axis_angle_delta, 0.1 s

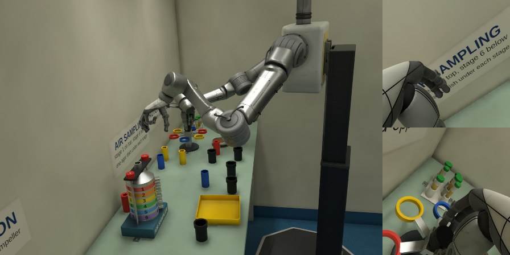R 694 -49 956, 0 0 -100, 15 -99 0, 35, tips 14 24 134, 26 76 135, 6 75 135, -11 46 60. L 601 417 1121, 0 0 -100, -97 -24 0, 72, tips 11 -7 134, 26 -95 135, 7 -95 135, -11 -43 71. Base. Camera -153 1537 1589, 43 -84 -33, -90 -44 -8

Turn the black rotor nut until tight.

right position: 0.0 0.0 0.0; gripper: 4.2; thumb: -0.1 -0.4 0.0; index: 0.0 0.5 0.0; middle: 0.0 0.5 0.0; ring: 0.0 -0.1 0.4
left position: 0.0 0.0 0.0; gripper: 7.2; thumb: 0.0 0.0 0.0; index: 0.0 0.0 0.0; middle: 0.0 0.0 0.0; ring: 0.0 -0.1 0.0
base: 0.0 0.0 0.0
